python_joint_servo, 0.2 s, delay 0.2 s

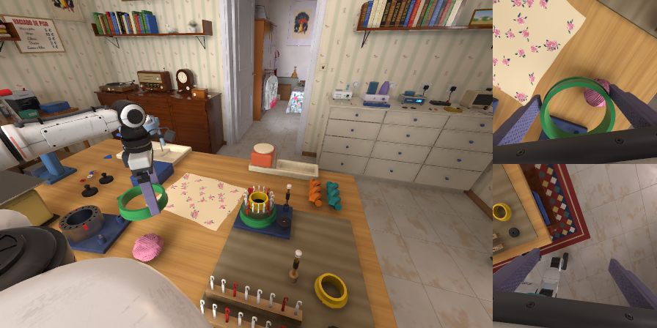R joints 129 46 -101 93 -62 106 -132, 432 -251 384, 0 0 -100, 0 -100 0, 128. L joints 83 111 -82 103 93 -91 -30, 255 596 171, 0 -1 -100, -39 -92 1, 124. Torso joints 383. Base. Head 46 32. Camera 133 64 575, 59 61 -52, 72 -70 0
right.servo_j([2.258, 0.809, -1.763, 1.623, -1.078, 1.853, -2.301])
right.gripper.move(0.128)
left.servo_j([1.453, 1.931, -1.424, 1.794, 1.627, -1.595, -0.529])
left.gripper.move(0.124)
torso.move(0.383)
base.move(0.000, 0.000, 0.000)
head.move(0.798, 0.551)

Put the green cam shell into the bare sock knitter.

right.servo_j([2.257, 0.810, -1.763, 1.626, -1.079, 1.852, -2.300])
left.servo_j([1.472, 2.045, -1.494, 1.529, 1.617, -1.562, -0.609])
left.gripper.move(0.120)
torso.move(0.384)
head.move(0.796, 0.553)
